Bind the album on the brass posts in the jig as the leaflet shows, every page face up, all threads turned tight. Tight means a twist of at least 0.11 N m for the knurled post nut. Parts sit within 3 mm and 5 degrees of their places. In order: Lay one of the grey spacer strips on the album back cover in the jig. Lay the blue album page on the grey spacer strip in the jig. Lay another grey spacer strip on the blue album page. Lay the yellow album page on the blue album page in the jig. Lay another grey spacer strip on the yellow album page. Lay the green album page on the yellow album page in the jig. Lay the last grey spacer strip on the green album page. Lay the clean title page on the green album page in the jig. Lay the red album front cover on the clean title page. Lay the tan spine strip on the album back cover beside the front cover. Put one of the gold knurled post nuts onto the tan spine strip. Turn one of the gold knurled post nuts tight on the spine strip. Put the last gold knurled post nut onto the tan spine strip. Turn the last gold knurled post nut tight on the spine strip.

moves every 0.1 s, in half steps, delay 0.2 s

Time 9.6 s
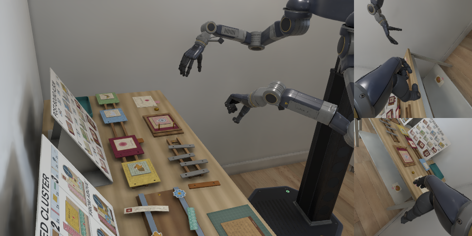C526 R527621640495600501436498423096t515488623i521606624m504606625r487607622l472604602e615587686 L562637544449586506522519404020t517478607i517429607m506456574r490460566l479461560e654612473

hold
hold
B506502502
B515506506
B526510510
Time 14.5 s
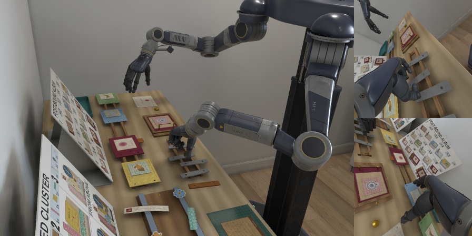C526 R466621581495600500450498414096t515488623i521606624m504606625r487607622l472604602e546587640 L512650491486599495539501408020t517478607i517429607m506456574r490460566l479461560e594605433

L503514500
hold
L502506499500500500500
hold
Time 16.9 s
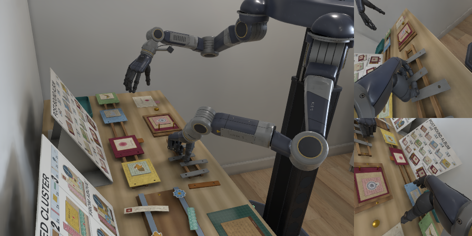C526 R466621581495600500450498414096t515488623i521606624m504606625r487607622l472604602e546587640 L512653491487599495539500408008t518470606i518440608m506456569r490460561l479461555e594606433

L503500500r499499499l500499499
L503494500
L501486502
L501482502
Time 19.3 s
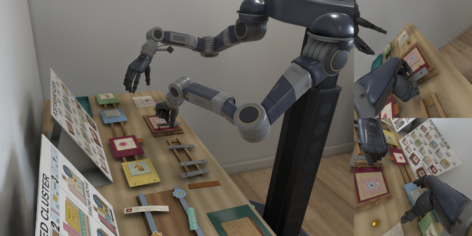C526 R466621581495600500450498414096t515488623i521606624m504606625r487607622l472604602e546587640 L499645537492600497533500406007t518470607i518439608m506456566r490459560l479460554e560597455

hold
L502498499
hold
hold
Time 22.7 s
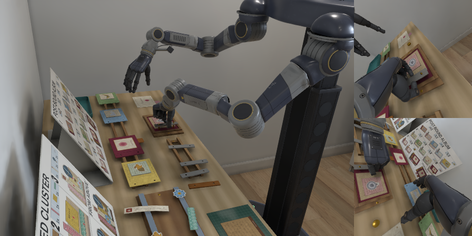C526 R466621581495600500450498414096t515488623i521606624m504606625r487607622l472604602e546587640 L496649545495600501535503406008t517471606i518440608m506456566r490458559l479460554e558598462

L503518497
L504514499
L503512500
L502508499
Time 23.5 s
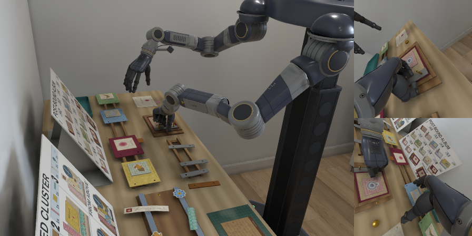C526 R466621581495600500450498414096t515488623i521606624m504606625r487607622l472604602e546587640 L496653545495600501535503406008t517471606i518440608m506456566r490458559l479460554e558599463

hold
hold
hold
Lm500500501
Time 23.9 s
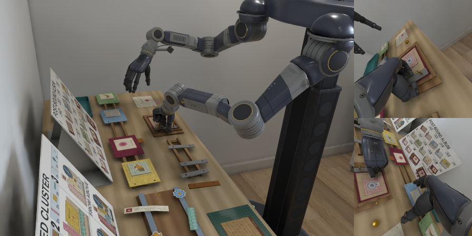C526 R466621581495600500450498414096t515488623i521606624m504606625r487607622l472604602e546587640 L496653545495600501535503406008t517471606i518440608m506456566r490458559l479460554e558599463

Li500501500
Lt500501500i500499500m500500499
Lt500502500i500498500m500500499
Lt500504500i500497499
Lt499505502i499495500
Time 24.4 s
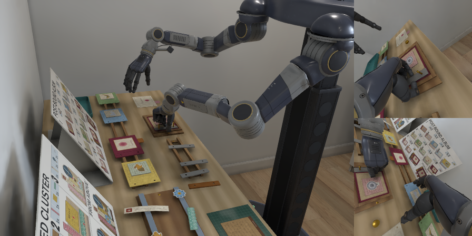C526 R466621581495600500450498414096t515488623i521606624m504606625r487607622l472604602e546587640 L496653545495600501535503406008t517471606i518439608m506456566r490458559l479460554e558599463

Lt499504501
Lt499503500
Lt500503500
Lt500502500
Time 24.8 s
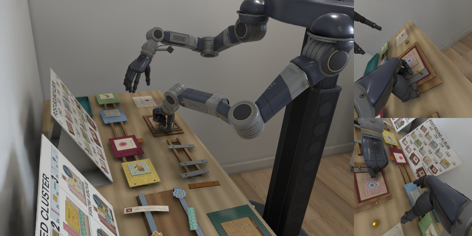C526 R466621581495600500450498414096t515488623i521606624m504606625r487607622l472604602e546587640 L496653545495600501535503406014t516475607i517435608m506456566r490458559l479460554e558599463

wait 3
Ri499500500m500490500r500497501
Ri497500500m500466493r500476499l501488505
Ri495500500m501445471r501442481l504457504
Ri495500500m502450457r502439455l507437481
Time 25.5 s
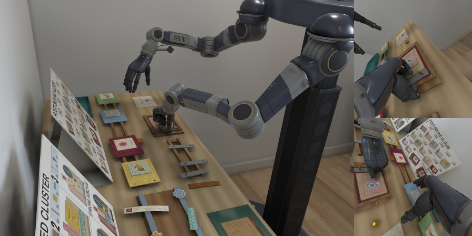C526 R466621581495600500450498414096t515488623i521606624m504601625r488605622l472604602e546587640 L496653545495600501535503406017t516477606i517434608m506456566r490458559l479460554e558599463

Rm502472461r503460449l506449456 Lt501500500
Rm501491479l503476456
Rm501498492l501498474
Rm500499494l500500494
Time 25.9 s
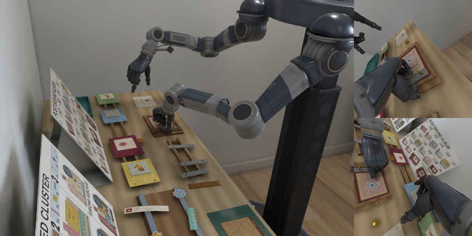C526 R466621581495600500450498414072t515488623i516605624m506546586r489541582l478541587e546587640 L496653545495600501535503406017t516477606i517434608m506456566r490458559l479460554e558599463

Rr500501496l500501497
Rr500500498l500500498
R499500498498502501500t500508502i500486502r500501497 L503490500
R493504495497508505500t500512502i500483502 L504474499
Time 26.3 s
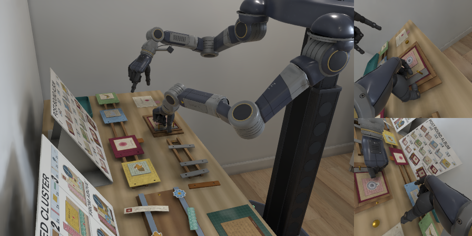C526 R466621581495600500450498414072t515488623i515605624m506543575r490539569l479538562e546587640 L496653545495600501535503406016t517476606i517434608m506456566r490458559l479460554e558599463

R485508492494516508500t500511501 L503458497t500498500i500498500m500500503r500500502l500500502
R480514489491522511500t500511500i500496500 L505448496500500503500m500500505r500501504l500500503
R473518487489526515500t500501500i500498500 L511450485499502508500t500501500i500495500m500500506r500501505
R470520487489528518500t500512501i501486500m500500498r500500498l500501498 L521462466500506516500m500500505r500502503
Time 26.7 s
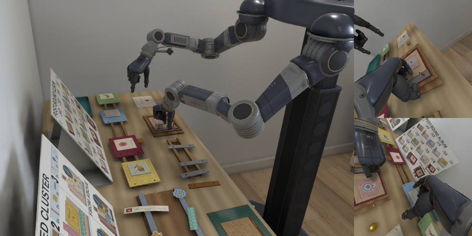C526 R464622580492600498445494417053t515498625i515590626m506543574r490540566l479539560e547590639 L496648545495600501535503406016t517476606i517434608m506456566r490458560l479460554e558597461

R470520487489528518500t500501500i500501500m500501500r499500500l500501500 L531480447500508524500t500503500r500500502l500500502e542514439
R471518485490528516500t500512500i500491500m500500499r500500499l500500499 L538492435499510530500m500500502r500500502
R471518485492528518500t500498499i500507500m500500501r500500501l500500501 L542498429501510531500
R470520484493528519500i500504499 L540500428501510531500l500501501
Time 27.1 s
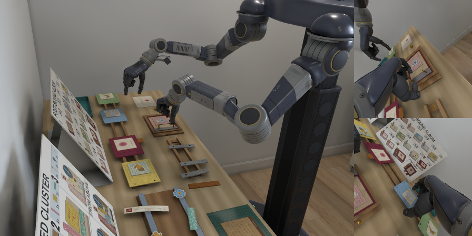C526 R456627577478597492429478433042t515507625i516584626m506544573r490540565l478540559e552600634 L500640536480598501530507405020t517477606i517429608m506456573r490460565l478460558e567600448

R468520485493528519500 L539500432501512531500
R470520487494528521500 L537502433502510530500e597520456
R468520485496524517500 L534504439503508524500l501500501e589512462
R464522483498520513500 L528508447502506517500
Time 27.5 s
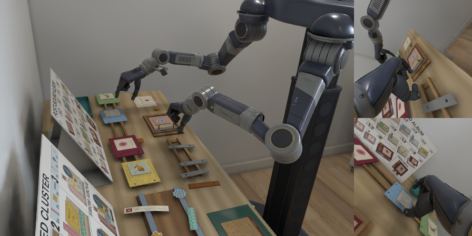C526 R448631574463593492421465451045t515506625i515588625m506543574r490540566l478539560e555609625 L508640521457590505520514403020t517478606i517429608m506456574r490460566l478461559e589607437

R466522485498514510500 L521512458
R473520487500508506500 L517514464500502503500
R479512492501504504500 L513510475
hold
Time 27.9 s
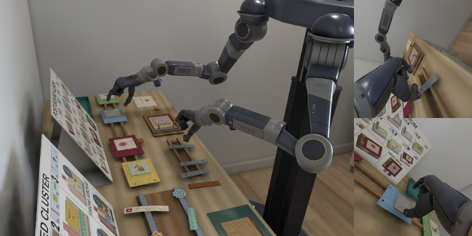C526 R441636571455589495418457461046t515505625i515588625m506543574r490540566l478539560e554614618 L513642511448585507515517403020t517478606i517429608m506456574r490460566l479461560e600608433

L503500497
L503498500500500500500
hold
hold
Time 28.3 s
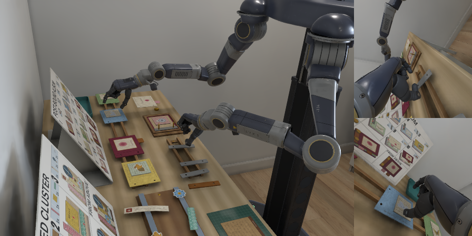C526 R438637570454589497418456463046t515505625i515588625m506543574r490540566l478539560e552614616 L514643508447585508514517403020t517478606i517429608m506456574r490460566l479461560e603607432

hold
R500502500499500493500
R500506500501500486500
R497508500501500480500e461470516
R494510500502500475500
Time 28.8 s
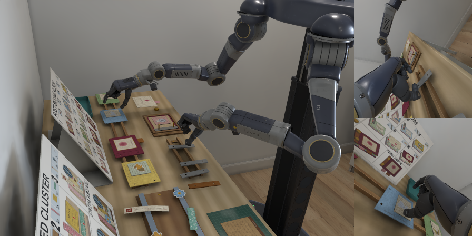C526 R438638570456590496417458463046t515505625i515588625m506543574r490540566l478539560e551614616 L514643508447585508514518403020t517478606i517429608m506456574r490460566l479461560e603607432

R494512500502500469500
R494512500502500469500
R494510500502500469500
R494510500501500470500
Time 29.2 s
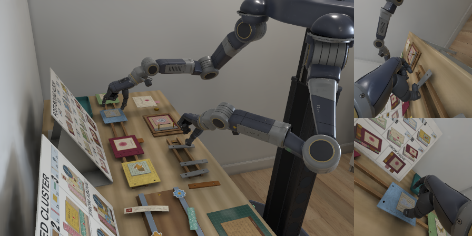C526 R437641570473596498411474462046t515505625i515589625m506543574r490540566l478539560e542607619 L514643508447585508514518403020t517478606i517429608m506456574r490460566l479461560e603607432

R496510498502500475500
R499514498501500480500
R500518500501500489500
R501520502
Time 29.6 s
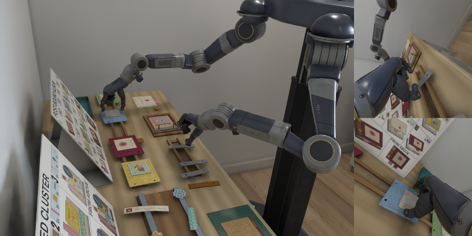C526 R436644570497600500408497462046t515505625i515589625m506543574r490540566l478539560e531598617 L514643508447585508514518403020t517478606i517429608m506456574r490460566l479461560e603607432

R503512500
R503504500
hold
hold
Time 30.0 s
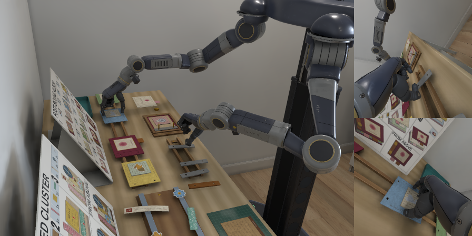C526 R436648570500600500407500462046t515505625i515589625m506543574r490540566l478539560e530599616 L514643508447585508514518403020t517478606i517429608m506456574r490460566l479461560e603607432

hold
R502502499
R502504499
R502506499
R501508502
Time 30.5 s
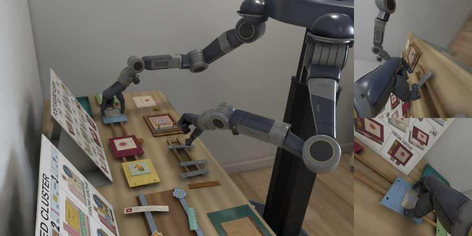C526 R436648570500600500407500462046t515505625i515589625m506543574r490540566l478539560e530599616 L514643508447585508514518403020t517478606i517429608m506456574r490460566l479461560e603607432

R503512500
R503498500
Ri499500501
hold
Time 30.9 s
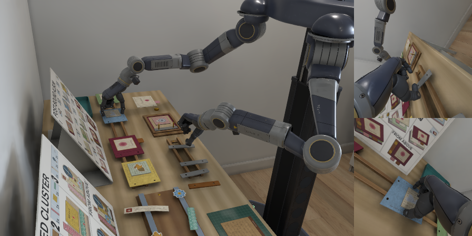C526 R436649570500600499407500462046t515504624i515588625m506543574r490540566l478539560e530599615 L514643508447585508514518403020t517478606i517429608m506456574r490460566l479461560e603607432

hold
hold
Ri500500499
Rt500504500i501498499
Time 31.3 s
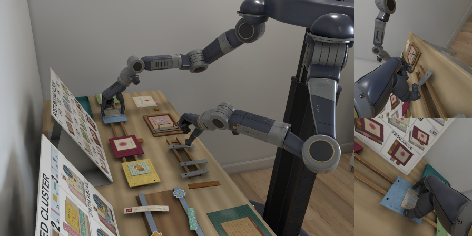C526 R436648570500600500407500462046t515505624i515588626m506543574r490540566l478539560e530599615 L514643508447585508514518403020t517478606i517429608m506456574r490460566l479461560e603607432

R503500500
R503500500t500504500i500494500
Rt500504500i500494500
Rt500504500i500494500
Rt500504500i500494500
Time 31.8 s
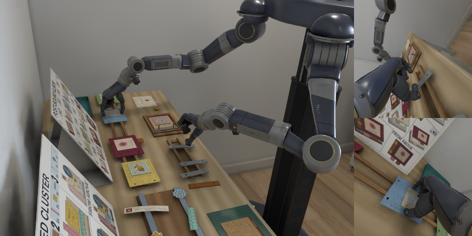C526 R436648570500600500407500462043t515507624i515586625m506543574r490540566l478539560e530599615 L514643508447585508514518403020t517478606i517429608m506456574r490460566l479461560e603607432

Rt500504500i500499500
Rt500502500i500497500
Rt500507500i501492500m500500499r500500499l501500499
Rm500500497r500500497l501500497
Rt500507500i501492500
R503500500t500508500i500492500m500500497r500500497
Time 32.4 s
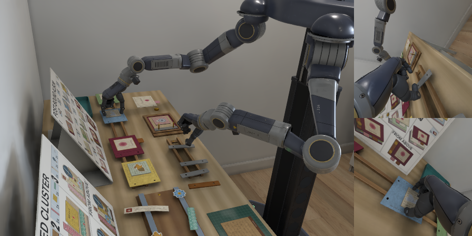C526 R436648570500600500407500462036t515511624i515580625m506544573r490540565l479539559e530599615 L514643508447585508514518403020t517478606i517429608m506456574r490460566l479461560e603607432

R503500500502500499500t500509499i500491499m500500497r500500497l500500498
Rt501509499i501490499m500500497l500500498
Rt501507499i501491499m500500497r500500497l500501498
R503502500i501492499m500500497r500500497l501501498
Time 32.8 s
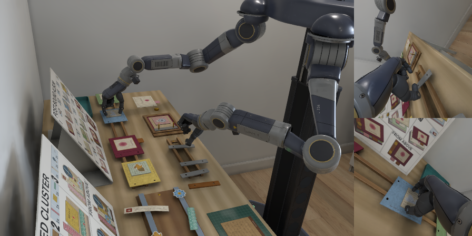C526 R436648570500600500408500462031t515515624i515577625m506544569r490540561l479540555e530599615 L514643508447585508514518403020t517478606i517429608m506456574r490460566l479461560e603607432

Rm500500497l501501498
R503496500t500507499m500500497r500501498l500501498
R503490500
R502484499m500501498r500501498l500501498
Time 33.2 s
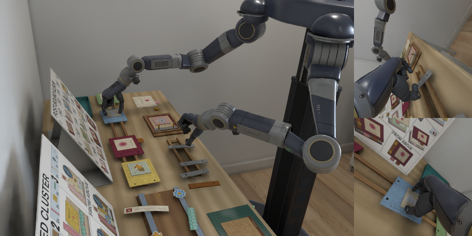C526 R436648570500600500407500462031t515515624i515577625m506544566r490540559l479541553e530599615 L514643508447585508514518403020t517478606i517429608m506456574r490460566l479461560e603607432

R503480500
R503472500
R503460500m500501499r499501499l500500499
R521458497
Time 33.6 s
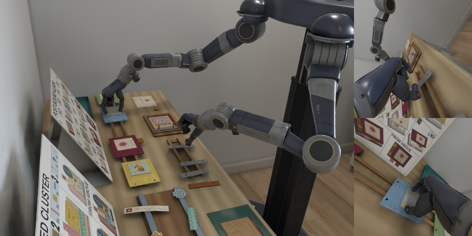C526 R436645570501600500407501462031t515515624i515577625m506545564r491541557l479542551e530598616 L514643508447585508514518403020t517478606i517429608m506456574r490460566l479461560e603607432

R551470495498502501500r499502499
R580484491497504500500t500506500e549528526
R597494490
R606498490497502497500
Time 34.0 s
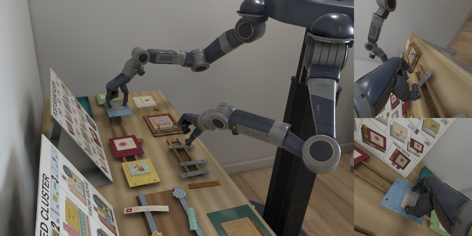C526 R446638569500600499407500464031t515515624i515576625m506545563r490543556l478542551e536600621 L514643508448585508514518403020t517478606i517429608m506456574r490460566l479461560e603607432

R609502488495504497500
R607502489e578544501
R604502489497502497500e578538495
R594500489497502497500e572534488
